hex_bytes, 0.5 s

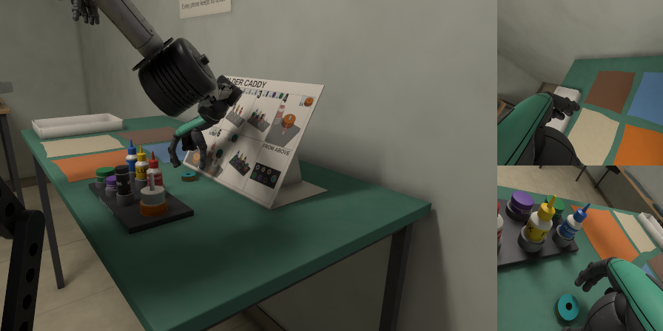R -159 286 912, -1 100 1, -96 -1 29, 58, tips 15 10 125, 24 83 126, 7 83 126, -10 40 66, -21 39 60. L -460 -90 1080, 0 100 0, -3 0 -100, 96, tips 15 12 123, 21 -106 124, 4 -106 125, -13 -107 122, -28 -104 102. Base. Camera 334, 0 30 95, 100 0 0

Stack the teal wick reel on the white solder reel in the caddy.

7E583084080C80081E644800800800800800800800800800800800800800800800800800800800800800000800800800800800800800800800800800800800800800800800800
